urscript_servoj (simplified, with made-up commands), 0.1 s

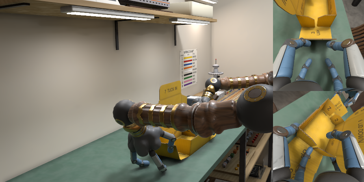R joints 56 46 -88 84 92 -62 19, 694 -99 50, 7 77 -64, 100 -7 2, 153, tips 0 -93 180, 50 0 179, -1 80 178, -37 -6 179. L joints 58 51 -81 72 92 -80 48, 700 270 42, -4 -67 -75, -74 -48 47, 80, tips 0 50 178, 51 3 179, 0 -50 179, -49 0 179. Torso joints 479. Base. Camera 202 1202 472, 52 -84 -17, -85 -53 -3
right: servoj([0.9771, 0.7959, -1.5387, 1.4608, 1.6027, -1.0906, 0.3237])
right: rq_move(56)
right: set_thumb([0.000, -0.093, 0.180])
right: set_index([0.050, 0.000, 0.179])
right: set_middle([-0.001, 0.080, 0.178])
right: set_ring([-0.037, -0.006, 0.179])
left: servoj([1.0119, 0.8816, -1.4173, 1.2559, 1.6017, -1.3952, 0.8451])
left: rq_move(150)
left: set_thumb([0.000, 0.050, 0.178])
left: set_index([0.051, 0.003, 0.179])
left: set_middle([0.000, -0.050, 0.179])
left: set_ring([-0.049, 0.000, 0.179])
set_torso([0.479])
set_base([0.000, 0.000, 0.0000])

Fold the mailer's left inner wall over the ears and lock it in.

right: servoj([0.9784, 0.7870, -1.5383, 1.4545, 1.6061, -1.0862, 0.3123])
right: rq_move(75)
right: set_thumb([0.000, -0.088, 0.180])
right: set_middle([-0.001, 0.071, 0.178])
right: set_ring([-0.048, -0.006, 0.181])
left: servoj([0.9803, 0.8340, -1.3650, 1.1971, 1.6844, -1.4121, 0.7771])
left: set_thumb([0.000, 0.050, 0.179])
left: set_index([0.053, 0.003, 0.179])
left: set_middle([0.000, -0.049, 0.179])
left: set_ring([-0.050, 0.000, 0.179])
set_base([0.000, 0.000, -0.0001])
